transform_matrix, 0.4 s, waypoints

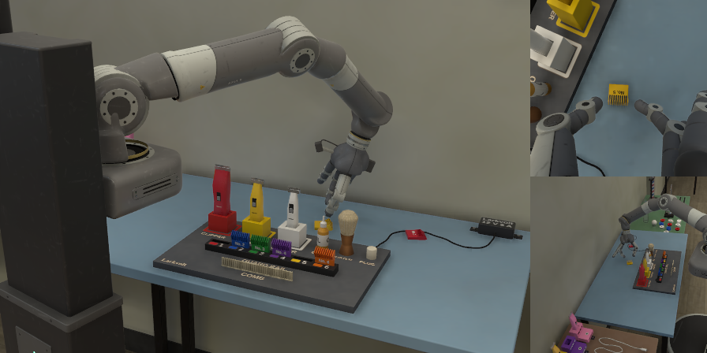R 693 -97 72, -20 29 -94, 83 56 0, 54, tips 0 -40 176, 30 124 158, 0 38 178, -30 117 163. Base. Camera -718 -968 732, 74 58 -33, 61 -79 0
matrix: -0.524 0.828 -0.199 0.693 0.776 0.560 0.288 -0.097 0.350 -0.003 -0.937 0.072; gripper: 0.054; thumb: 0.000 -0.040 0.176; index: 0.030 0.124 0.158; middle: 0.000 0.038 0.178; ring: -0.030 0.117 0.163
base: 0.000 0.000 0.000

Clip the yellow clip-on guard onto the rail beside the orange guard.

matrix: -0.525 0.829 -0.193 0.693 0.778 0.559 0.286 -0.098 0.345 0.000 -0.939 0.051; gripper: 0.055; thumb: 0.000 -0.040 0.175; index: 0.030 0.124 0.157; ring: -0.030 0.124 0.158
